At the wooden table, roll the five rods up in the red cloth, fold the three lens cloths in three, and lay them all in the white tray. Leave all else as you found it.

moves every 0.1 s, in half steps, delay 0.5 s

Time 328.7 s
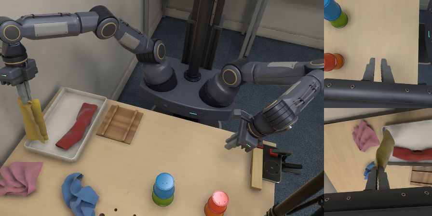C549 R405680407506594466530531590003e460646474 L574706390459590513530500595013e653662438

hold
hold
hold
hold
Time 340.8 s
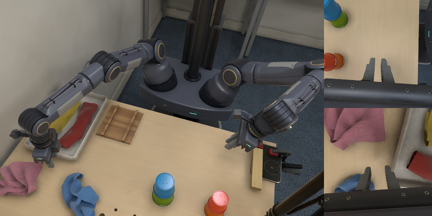C549 R420732382500600500501500600030e463674448 L574706390459590513530500595013e652662438

hold
hold
hold
hold
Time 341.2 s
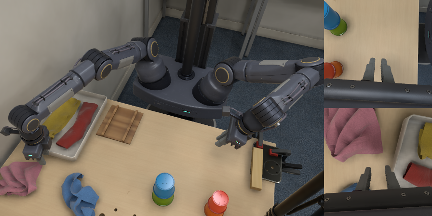C549 R405733386500600500501500600030e449674452 L559706395460591513530500595013e638661443

hold
hold
hold
R501506502
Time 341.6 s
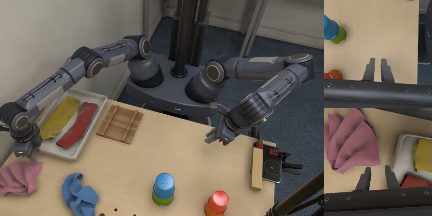C549 R404732387500600500501500600030e447674452 L558706395459590513530500595013e636662443

R503516501
R504526500
R503530498498498501500
R502534499
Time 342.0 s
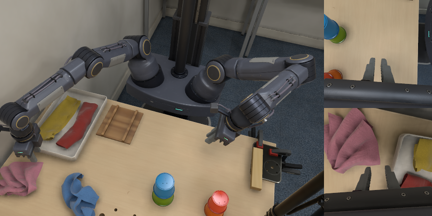C549 R403732387500600500501500600030e447674452 L557706395459590513530500595013e636662443

R502532499
R501528502499500498500
R501524502499498498500
R499516503
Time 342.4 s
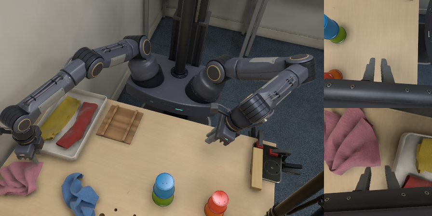C549 R404737386500600500500500600030e447674452 L557706395459590513530500595013e636662443

R501510502
R501502502498500501500
R501500502
hold
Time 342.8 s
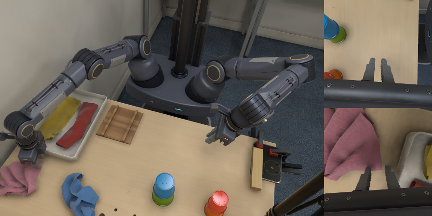C549 R404744386500600499499501600030e447675451 L557706395459590513530500595013e636662443

hold
hold
hold
R501500502
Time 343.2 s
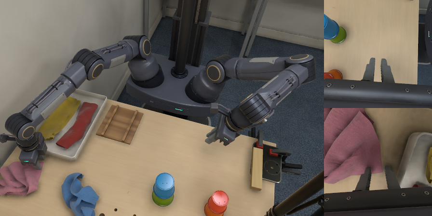C549 R404745386500600498499502600030e448675452 L557706395459590513530500595013e636662443

R501504502
R501506502
R499506503
R499506503
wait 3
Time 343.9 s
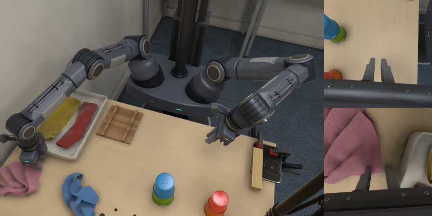C549 R404746386500600498499502600030e448675451 L557706395459590513530500595013e636662443

hold
R501506502500500500494
R500506500
R501506497499500498500
R501506497499500498494
R501506497
R501506497499500498495
R501506497
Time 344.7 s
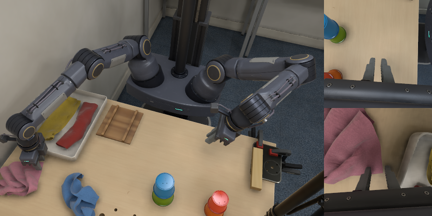C549 R404746386500600497499503600029e448675451 L557706395459590513530500595013e636662443

hold
R499498503500500500500
hold
hold
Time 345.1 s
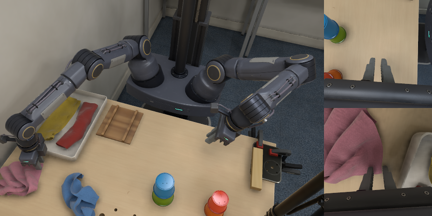C549 R404746385500600496499504600016e447676451 L557706395459590513530500595013e636662443

hold
hold
R501500502500500500495
R503502501
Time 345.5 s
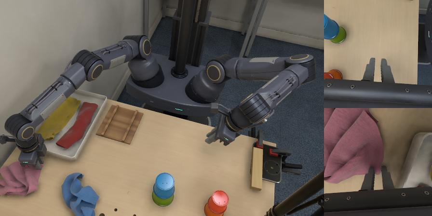C549 R404746384501600496499504600015e447676451 L557706395459590513530500595013e636662443

R502502499498500501495
R502504499498500501504
R500504500498500501504
R501502497497500499504
R501502497497500499504
R500502500498500501504
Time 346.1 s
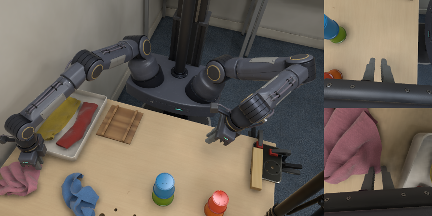C549 R404746384500600496499504600012e447676451 L557706395459590513530500595013e636661443

R500504500500500500504
hold
hold
hold
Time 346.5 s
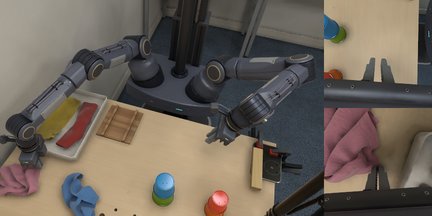C549 R404746383500600494499506600002e447676451 L557706395459590513530500595013e636662443

R501496502500498500500
R501490502502496499500
R503480501503494501500
R504472502503494501500
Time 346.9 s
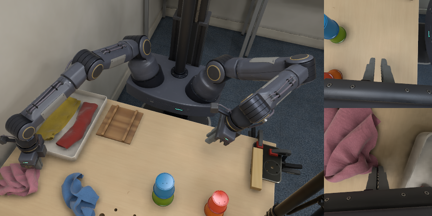C549 R404746383500600494499506600001e447676451 L557706395459590513530500595013e636662443

R505466501503494501500
R506464503504494500500
R507468505504494500500
R507470505503494501500
R505476504503494501500
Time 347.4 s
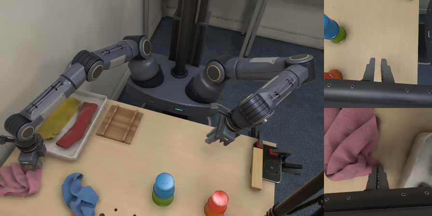C549 R405743383500600496496504600001e447676451 L557706395459590513530500595013e636662443

R505482504
R502492503502498499500
hold
hold
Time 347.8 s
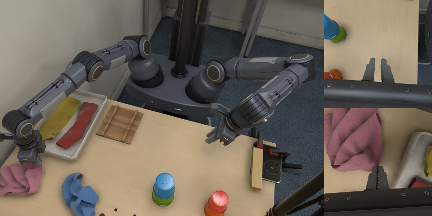C549 R406737383500600498492502600001e448677451 L557706395459590513530500595013e636661443

hold
R499494503491492505500 L501498502500500500517
R498488501484482512500
R498474501480478514500
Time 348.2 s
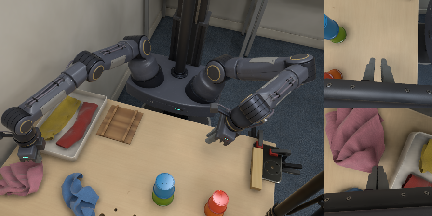C549 R406734383500600499489501599001e447678450 L557706395459590513530500595013e636662443

R499468498480480514500 L499500503
R496458498479480512500
R498448497479480512500
R495436496480480514500
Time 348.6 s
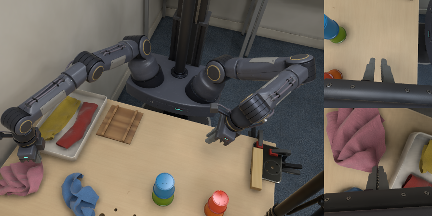C549 R406733383497600494483505598001e450670453 L557706395459590513530500595018e636661443

R493428492480480514500
R491420493480480514500
R493412492479480512500
R497406495479480512500
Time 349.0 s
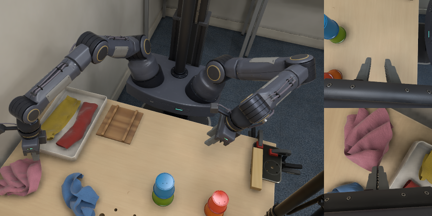C549 R406726382490598481470516594001e453656461 L557706395459590513530500595030e636662443

R498404497479480512500
R501402502480480514500
R507400505482478513500
R512402509488476514500
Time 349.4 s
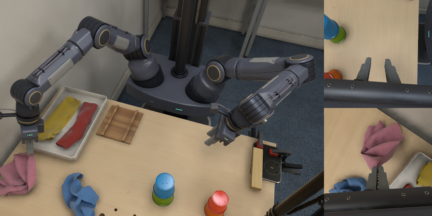C549 R404711381485593465455525586001e454648469 L557706395459590513530500595030e636662443

R514406512496474516500
R518406515504472519500
R520404518507470519500
R523404519507470519500
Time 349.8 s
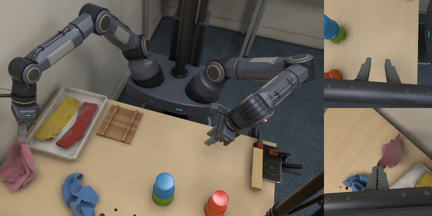C549 R404691380483585450440531574001e454641478 L557706395459590513530500595030e636662443

R526408520505470520500
R536416523505470520500
R550422526507470519500
R567438530508470521500
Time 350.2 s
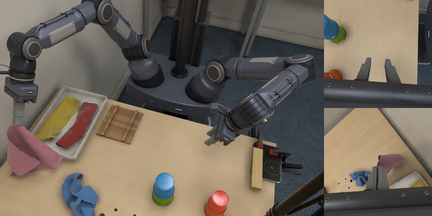C549 R407671382483582445424524560001e455638482 L557706395459590513530500595030e636662443

R579456532507470519500
R587476534507470519500 L501498502499500503500
R589490533507470517500 L498500501501500506500
R591498532510468513500 L498502501504500511500
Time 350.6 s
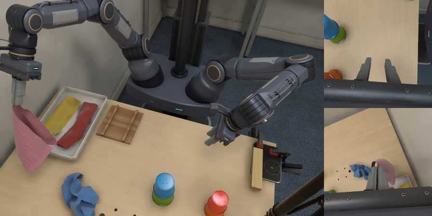C549 R414653386483582445410510542001e458636483 L557706395459590513530500595030e636662443

R594498533512466512500 L498502501506500518500
R593500531512468512500 L498504501505500520500
R594502530512468512500 L496506500505500520500
R594506526512468512500 L494506501507500519500
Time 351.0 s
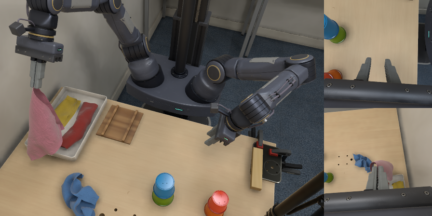C549 R430645393483582445403495523001e464630494 L557706395458590513530500595030e637662443

R592508523512468512500 L494506501507500519500
R593512520512468512500 L496506500507500519500
R593512517512468512500 L496506500507500519500
R591514514512468512500 L496506500505500520500
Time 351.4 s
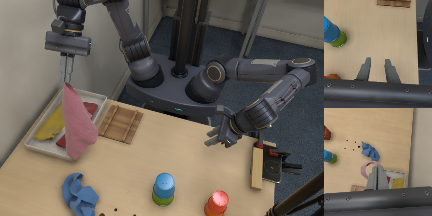C549 R450645399488585448401485499001e467627501 L557707395448584516530500595030e640668443

R585516510512468512500 L494506501505500520500
R579516509512468512500 L494506501507500519500
R577514508512466512500e529500483 L494506501507500519500
R570514508512466512500 L494506501507500519500
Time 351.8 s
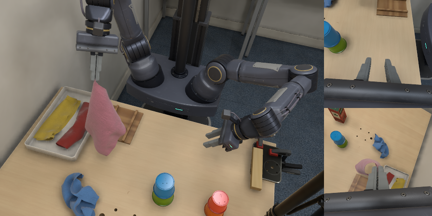C549 R470647403492588453406477474001e470626503 L556709395437575520530500595030e644675442

R561512508510468513500 L494506501505500520500
R553510508510468513500 L494506501505500520500
R548508507511468510500 L496506500507500519500
R542508505512468512500 L494506501507500519500
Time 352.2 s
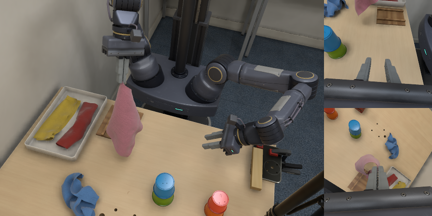C549 R489651405494591459419472448001e475626500 L555711394426562524530500595030e647683441

R537508504512468512500 L496506500507500519500e508552498
R531504505512468512500 L497504502506500518500
R522502506511468510500 L497502502505500516500
R516504504510468513500 L497500502503500512500
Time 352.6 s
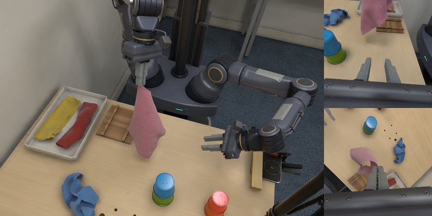C549 R500653406494593464434470432001e479626496 L554712394418552526530500595030e649692441

R511502503510470513500 L498500501502500508500
R505500504507482508500
hold
R498498504500498500500
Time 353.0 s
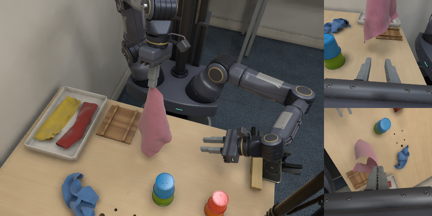C549 R508655407494596471454472416001e483627491 L553713394412539528530500595030e650701441

hold
hold
hold
hold
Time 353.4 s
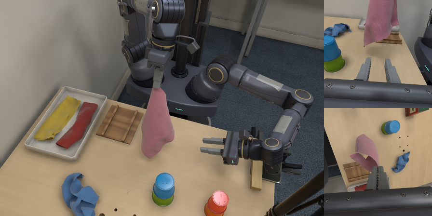C549 R510655407492597476471474408001e485629488 L553714394410534528530500595030e651703441

hold
R497500502
hold
hold
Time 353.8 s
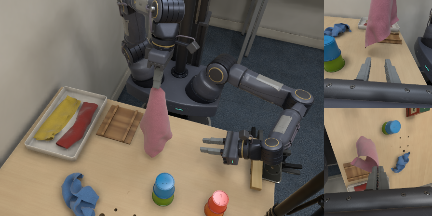C549 R510655407492597476472474408001e485629488 L553714394410534528530500595030e651703441

hold
hold
hold
hold
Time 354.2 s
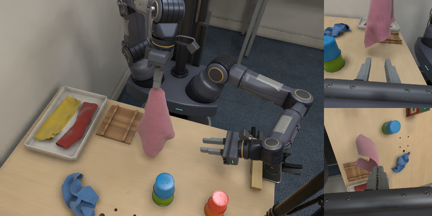C549 R510655407492597476472474408001e485629488 L553714394411534528530500595030e651703441

hold
hold
hold
hold
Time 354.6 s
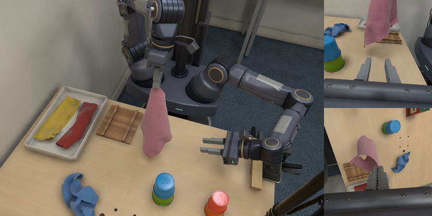C549 R509655407492597476472474408001e485629488 L553714394411534528530500595030e651703441

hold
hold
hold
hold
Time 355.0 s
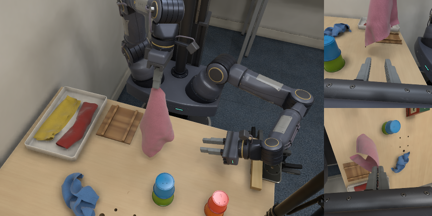C549 R509655407492597475472474408001e485629488 L553714394411534528530500595030e651703441

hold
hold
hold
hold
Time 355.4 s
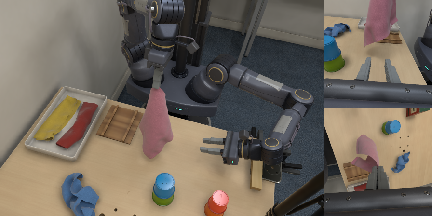C549 R510655407492597475472474408001e485629488 L553714394411534528530500595030e651703441

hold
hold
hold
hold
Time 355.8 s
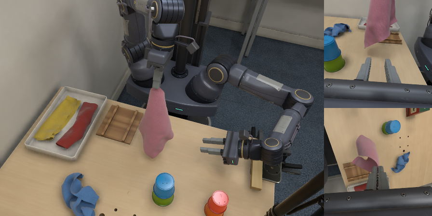C549 R510655407492597476472474408001e485629488 L553714394411534528530500595030e651703441

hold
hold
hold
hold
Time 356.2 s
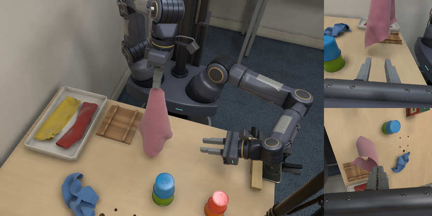C549 R509655407492597476472474408001e485629488 L553714394411534528530500595030e651703441

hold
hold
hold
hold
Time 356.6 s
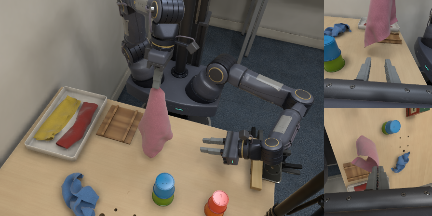C549 R509655407492597476472474408001e485629488 L553714394411534528530500595030e651703441

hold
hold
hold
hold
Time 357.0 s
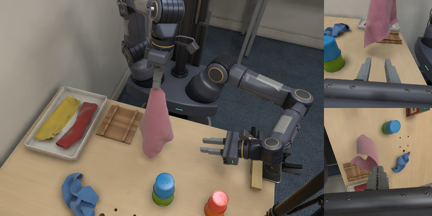C549 R509655407492597475472474408001e485629488 L553714394411534528530500595030e651703441

R498498504501498502500
R496498505504494507500
R495500503507490512500
R492502502510488517500
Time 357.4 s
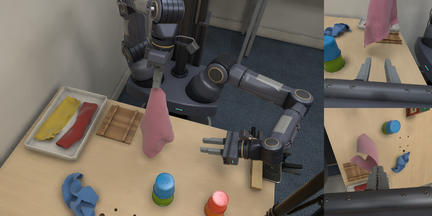C549 R510655407492597476472474408001e485629488 L553714394411534528530500595030e651703441

R489502502511488519500
R487502501512486521500
R485502502512486521500
R485502502514486520500
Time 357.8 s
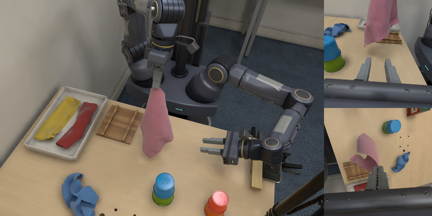C549 R509655407489597478476476406001e487629486 L553714394411534528530500595030e651703441

R485502502513486518500
R485502502511486519500
R483502503511486519500e535510493
R485502502512484521500e548510499
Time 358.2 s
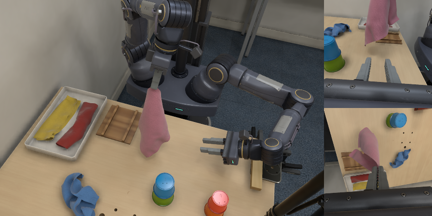C549 R507656407477596484489481402001e491632481 L553714394411534528530500595030e651703441

R485502502512484521500e552510502
R485500502511486519500e544510500
R485500502511486519500e536510498
R485502502512486521500e526508496
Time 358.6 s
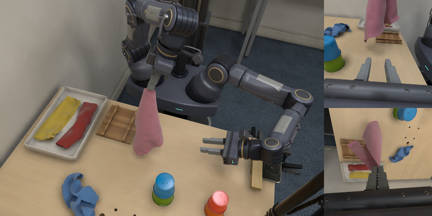C549 R504657406467594489499488401001e496634478 L553714394411534528530500595030e651703441

R486504504512486521500e519508496
R488502503511486519500e514506496
R489500502510486517500
R492500502510488517500
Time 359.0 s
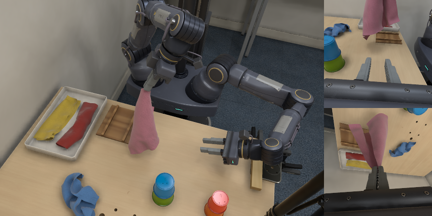C549 R501657406455589493511498401001e505636479 L553714394411534528530500595030e651703440

R492500502508490514500
R495500503505494509500
R497500502502498503500
hold
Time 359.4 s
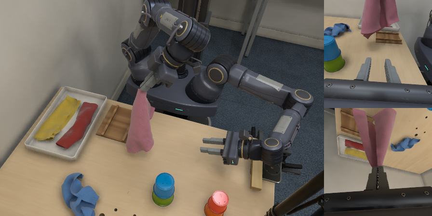C549 R499658406442581495522510403001e508637479 L553714394411534528530500595030e651703440

hold
R498498504
hold
hold
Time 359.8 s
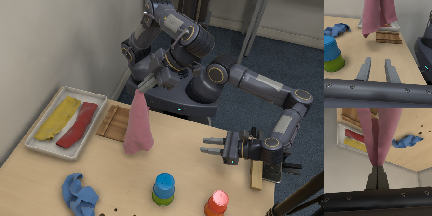C549 R498658406437577496525516405001e509637479 L553714394411534528530500595030e651703440

hold
hold
hold
hold
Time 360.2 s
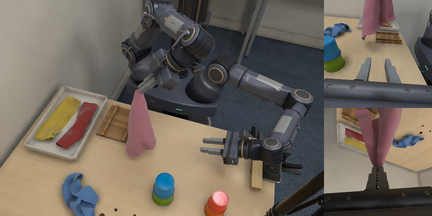C549 R498658406436577496525516405001e509637479 L553714394411534528530500595030e651703440

hold
hold
hold
hold
